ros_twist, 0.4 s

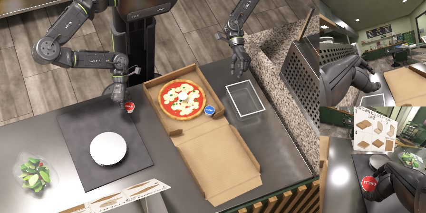R 423 -202 94, 25 29 -92, 75 -67 0, 24, tips 12 14 104, 13 65 105, 5 38 53, -8 36 47, -18 35 43. L 503 239 218, 53 -40 -75, -85 -24 -47, 14, tips 13 -21 105, 13 -58 106, 5 -37 62, -8 -34 55, -18 -33 50. Base. Camera 1406 -475 1736, -48 20 -85, 36 93 2

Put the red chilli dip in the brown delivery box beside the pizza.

right_twist: {linear: {x: 0.112, y: 0.182, z: 0.005}, angular: {x: 0.00, y: 0.00, z: -0.28}}
right_gripper: {position: 0.009}
right_thumb: {thumb_x: 0.000, thumb_y: 0.000, thumb_z: 0.000}
right_index: {index_x: 0.000, index_y: 0.000, index_z: 0.000}
right_middle: {middle_x: 0.000, middle_y: 0.000, middle_z: 0.000}
right_ring: {ring_x: 0.000, ring_y: 0.000, ring_z: 0.000}
right_little: {little_x: 0.000, little_y: 0.000, little_z: 0.000}
left_twist: {linear: {x: 0.000, y: 0.002, z: 0.000}, angular: {x: 0.00, y: 0.00, z: 0.00}}
left_gripper: {position: 0.014}
left_thumb: {thumb_x: 0.000, thumb_y: 0.000, thumb_z: 0.000}
left_index: {index_x: 0.000, index_y: 0.000, index_z: 0.000}
left_middle: {middle_x: 0.000, middle_y: 0.000, middle_z: 0.000}
left_ring: {ring_x: 0.000, ring_y: 0.000, ring_z: 0.000}
left_little: {little_x: 0.000, little_y: 0.000, little_z: 0.000}
cmd_vel: {linear: {x: 0.000, y: 0.000}, angular: {z: 0.000}}
